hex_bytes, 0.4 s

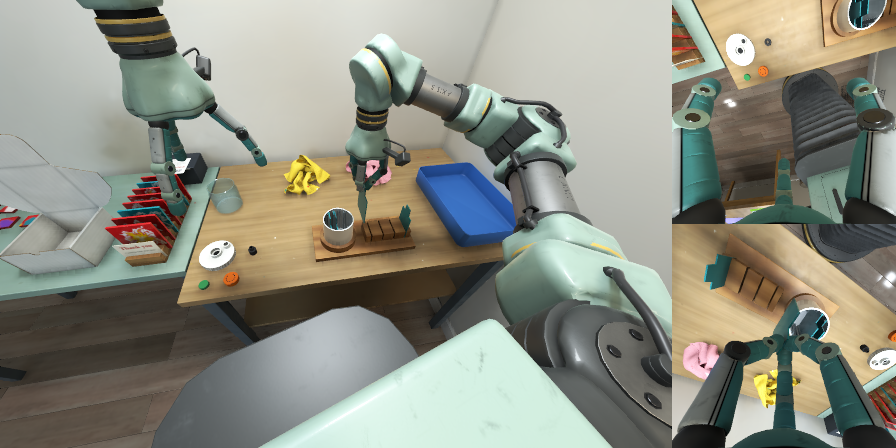R 68 342 436, 0 100 0, -99 0 -16, 0, tips 0 -8 146, 5 4 145, -5 4 146. L -201 204 298, 0 100 0, 91 0 40, 142, tips 0 82 147, 71 -41 147, -71 -41 147. Camera 554, 0 74 67, 100 0 0

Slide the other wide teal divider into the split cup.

8079D381281380B800C63800800800800800800800800800800800800800800800000800800800800800800800800800
